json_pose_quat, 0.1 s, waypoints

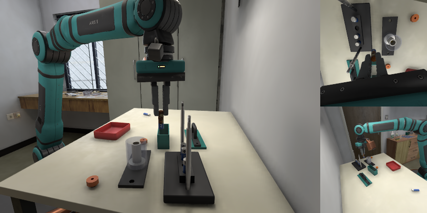R 814 -190 991, 1 -1 -100, -87 -49 0, 12. Camera 961 -565 1090, -36 91 -22, 93 36 -2
{"arm": {"position": [0.814, -0.190, 0.991], "rotation": [0.002, 0.864, -0.503, 0.005], "gripper": 0.012}}

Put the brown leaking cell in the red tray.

{"arm": {"position": [0.728, -0.144, 0.989], "rotation": [0.004, 0.886, -0.464, 0.001], "gripper": 0.007}}
